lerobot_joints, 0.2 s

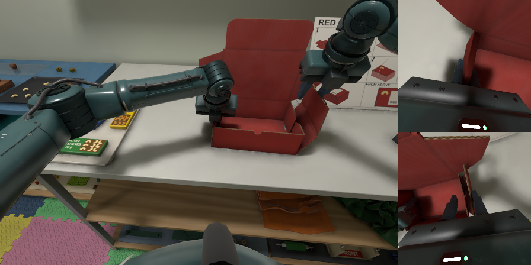R joints 91 47 -72 99 74 -96 51, 541 -243 150, 39 -5 -92, -6 -100 3, 34. L joints 82 11 -85 79 59 -81 66, 576 -6 22, 43 -3 -90, -5 -100 1, 10. Torso joints 241. Base. Head 5 43. Camera 109 7 394, 73 6 -68, 9 -100 0
{"right_j1.pos": 90.6, "right_j2.pos": 47.4, "right_j3.pos": -71.8, "right_j4.pos": 99.0, "right_j5.pos": 73.8, "right_j6.pos": -96.2, "right_j7.pos": 51.1, "right_grip.pos": 31, "left_j1.pos": 82.5, "left_j2.pos": 11.1, "left_j3.pos": -84.6, "left_j4.pos": 79.3, "left_j5.pos": 58.9, "left_j6.pos": -81.4, "left_j7.pos": 66.2, "left_grip.pos": 9, "t1.pos": 240.5, "forward.pos": 0.0, "left.pos": 0.0, "turn_left.pos": 0.0, "pan.pos": 4.9, "tilt.pos": 43.0}

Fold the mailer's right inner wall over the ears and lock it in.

{"right_j1.pos": 90.7, "right_j2.pos": 48.4, "right_j3.pos": -71.1, "right_j4.pos": 97.7, "right_j5.pos": 75.1, "right_j6.pos": -96.0, "right_j7.pos": 49.3, "right_grip.pos": 31, "left_j1.pos": 80.5, "left_j2.pos": 10.9, "left_j3.pos": -86.7, "left_j4.pos": 79.0, "left_j5.pos": 56.2, "left_j6.pos": -79.4, "left_j7.pos": 67.5, "left_grip.pos": 8, "t1.pos": 239.2, "forward.pos": 0.0, "left.pos": 0.0, "turn_left.pos": 0.0, "pan.pos": 4.9, "tilt.pos": 43.0}
